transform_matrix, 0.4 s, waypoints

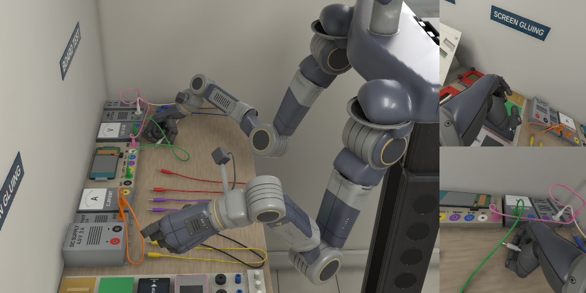R 560 -365 -4, 17 39 -90, 91 -42 -2, 6, tips 18 32 106, 18 62 108, 6 44 74, -10 40 66, -21 39 60. L 514 295 243, 50 -63 -59, -78 -62 0, 14, tips 17 -27 106, 17 -68 108, 6 -44 74, -10 -40 66, -21 -39 60. Base. Camera 430 1170 999, -3 -83 -55, -100 3 1
right matrix: 0.386 0.907 0.167 0.560 0.817 -0.420 0.394 -0.365 0.428 -0.016 -0.904 -0.004; gripper: 0.006; thumb: 0.018 0.032 0.106; index: 0.018 0.062 0.108; middle: 0.006 0.044 0.074; ring: -0.010 0.040 0.066; little: -0.021 0.039 0.060
left matrix: 0.368 -0.785 0.499 0.514 -0.463 -0.620 -0.634 0.295 0.806 0.002 -0.592 0.243; gripper: 0.014; thumb: 0.017 -0.027 0.106; index: 0.017 -0.068 0.108; middle: 0.006 -0.044 0.074; ring: -0.010 -0.040 0.066; little: -0.021 -0.039 0.060
base: 0.000 0.000 0.000

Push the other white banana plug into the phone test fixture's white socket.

right matrix: 0.386 0.907 0.167 0.560 0.817 -0.420 0.396 -0.365 0.429 -0.017 -0.903 -0.004; gripper: 0.000; thumb: 0.018 0.035 0.106; index: 0.018 0.057 0.108; ring: -0.011 0.040 0.066
left matrix: 0.368 -0.785 0.498 0.514 -0.463 -0.620 -0.634 0.295 0.806 0.003 -0.592 0.243; thumb: 0.016 -0.027 0.107; index: 0.018 -0.068 0.108
